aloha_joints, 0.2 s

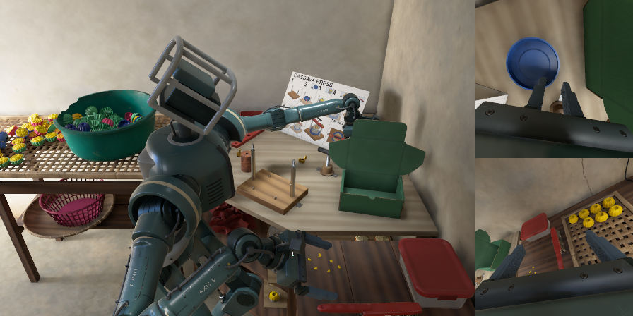R joints 25 74 -6 135 65 -59 -131, 465 -261 293, 82 33 -48, 21 -94 -28, 110. L joints 52 62 -29 62 -110 92 -30, 510 568 118, 23 -8 -97, -30 -95 0, 29. Torso joints 343. Base. Camera 479 -909 986, -26 80 -53, 96 29 -4
[0.900, 1.090, -0.499, 1.080, -1.928, 1.601, -0.524, 0.26, 0.434, 1.289, -0.098, 2.358, 1.129, -1.038, -2.292, 1.00, 0.343, 0.000, 0.000, 0.000]

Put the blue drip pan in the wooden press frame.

[0.888, 1.042, -0.540, 1.025, -1.975, 1.559, -0.498, 0.23, 0.432, 1.289, -0.096, 2.358, 1.129, -1.037, -2.292, 1.00, 0.343, 0.000, 0.000, 0.000]
